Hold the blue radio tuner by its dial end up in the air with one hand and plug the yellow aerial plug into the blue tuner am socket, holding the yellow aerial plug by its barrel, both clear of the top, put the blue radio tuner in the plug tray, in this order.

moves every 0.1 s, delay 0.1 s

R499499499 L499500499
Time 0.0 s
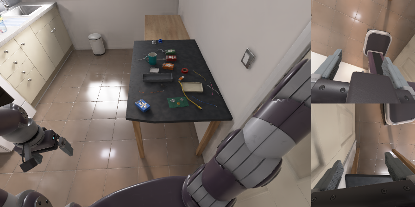C550 R603651324500600501403501474094e562549290 L404637296499600500596501526094e436539250

B504500500
B513499499
B526498497
L499501505 B539497496
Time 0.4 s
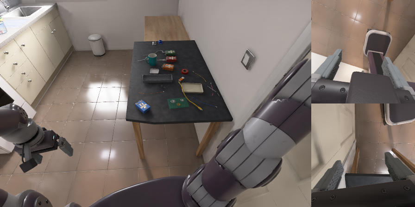C550 R602650325500600501403501474094e561549291 L404637297499600501596501526094e436539251

B549497495
B556496495
B560495495
B561495494
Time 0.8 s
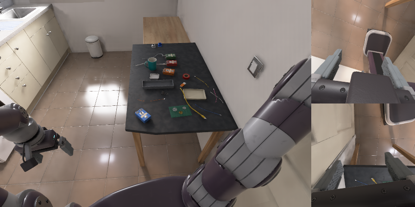C550 R602651324500600501404500474094e562549287 L404637296499600500597501526094e437539247

B560496494
R500499499 B556496495
B548497496
B538498496
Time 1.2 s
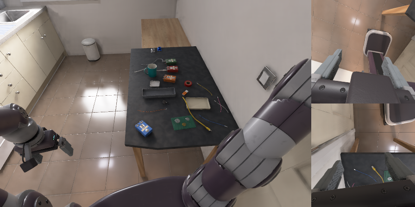C551 R603651324500600500403500474094e562548286 L404637296499600500596501526094e437539247

B526498497
B512499499
hold
hold
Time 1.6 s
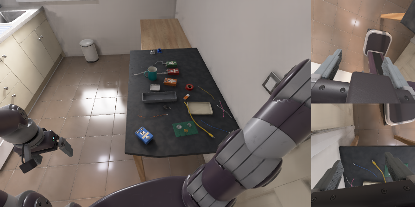C551 R603651323500600500403500474094e562548287 L404637295499600500596501526094e437539248

hold
hold
hold
hold
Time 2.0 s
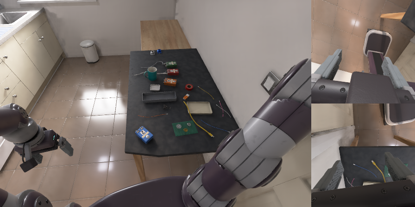C550 R602651324500600501403500474094e562548290 L404637296499600500596501526094e436539251

hold
hold
R498510510500496500460 L509508509500497500490
R497521522500492500460 L520517522500495500500
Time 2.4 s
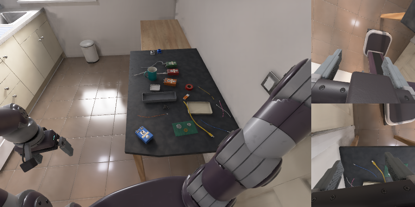C550 R603651325500600501404501473094e562549290 L405637297499600500596501527094e436539251

R496529530500490500460 L527522530500494500500
R495532534500489500476 L531523533500493500500
R493533535500488500500 L533524533501492500500
R492533534501488500500 L533525531501492499500
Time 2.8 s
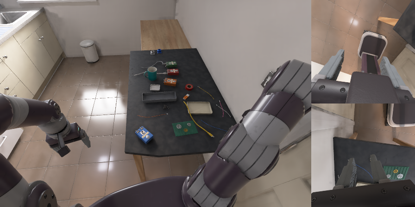C551 R600664338500600499409500458034e567556300 L417647310498600499593502536084e434541261

R492533533501488500500 L534524529501492499500
R491533533501488500500 L535524529501492499500
R491533533501488499500 L536524529502493499500
R490532531501488499500 L537524528502493499500
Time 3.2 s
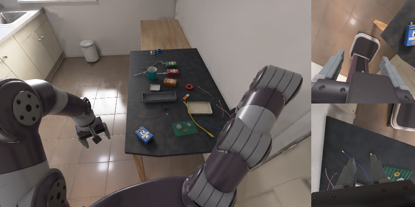C550 R597679353500600499418499443034e570568314 L432658323499600499588502547084e437547277

R490528526502490500500 L538523526501493499500
R492522521502492500500 L538523526501492499500
R495511512501495500500 L539523525501492499500
L539523523501493499500
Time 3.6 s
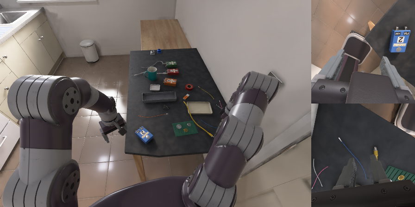C551 R593691363500600499427499432034e570580324 L449669335499600499582502557084e445556291

R499499499 L540524522501493499500
L541524522502493499500
L542523522502493499500
L541523520501493499500
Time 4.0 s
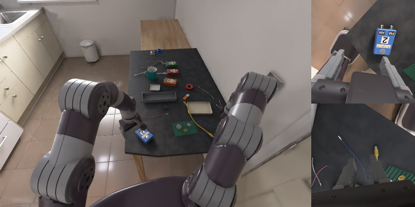C551 R593691364500600500427500431034e570581325 L466679346499600499575501566084e455568301

L536521516501493499500
L529516512501495499500
L517508506501497499500
hold
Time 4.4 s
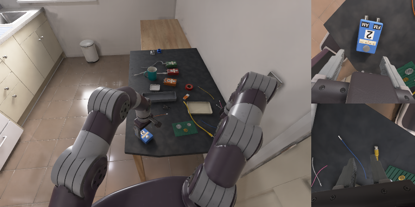C551 R593691363500600500427500431034e569581324 L481687352499600499569501572084e464580307

hold
hold
hold
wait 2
R499498498
